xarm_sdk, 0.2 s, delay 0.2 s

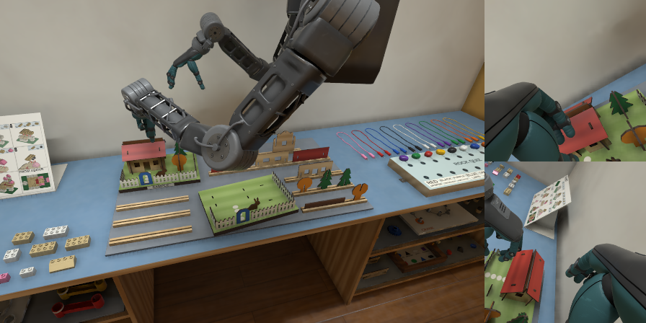R 460 -159 357, 0 0 -100, 100 0 0, 96, tips 15 -12 123, 21 106 124, 4 106 125, -13 107 122. L 561 -8 224, 1 -1 -100, -47 88 -2, 20, tips 14 -29 125, 24 -64 125, 6 -64 125, -10 -40 67. Base. Camera 158 814 705, 8 -82 -57, -100 -10 0
right.set_servo_cartesian([459.7, -158.6, 356.6, -180.0, -0.1, 90.0])
right.set_gripper_position(850)
right.move_thumb(14.9, -12.0, 123.1)
right.move_index(21.1, 105.6, 124.2)
right.move_middle(3.9, 106.3, 125.3)
right.move_ring(-12.5, 106.7, 121.6)
left.set_servo_cartesian([560.8, -8.5, 223.7, -178.9, 0.3, -151.7])
left.set_gripper_position(181)
left.move_thumb(14.5, -28.8, 124.9)
left.move_index(23.7, -64.2, 125.2)
left.move_middle(5.8, -64.4, 125.3)
left.move_ring(-10.0, -40.3, 66.6)
base.move(0.0, 0.0, 0.0)

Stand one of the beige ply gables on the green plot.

right.set_servo_cartesian([458.6, -160.1, 356.4, -180.0, 0.0, 90.0])
left.set_servo_cartesian([559.4, -10.6, 223.1, -178.9, 0.2, -151.7])
left.move_thumb(14.4, -28.7, 124.9)
left.move_middle(5.5, -63.9, 124.6)
left.move_ring(-9.8, -40.0, 66.2)
base.move(-76.9, -29.0, -2.4)
